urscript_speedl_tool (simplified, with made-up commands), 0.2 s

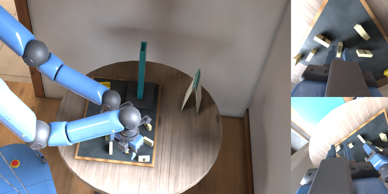R 11 1439 889, 0 100 0, -83 0 56, 28. L -62 1534 1036, 0 100 0, -44 0 90, 28. Base. Camera 1577, 4 78 63, 100 -5 0

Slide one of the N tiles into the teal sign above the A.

right: speedl(in_tool([0.000, 0.000, 0.000, 0.00, 0.00, 0.00]), a=5)
right: rq_move(179)
left: speedl(in_tool([0.000, 0.002, 0.006, 0.00, 0.00, 0.00]), a=5)
left: rq_move(255)
set_base([0.000, 0.000, 0.00])
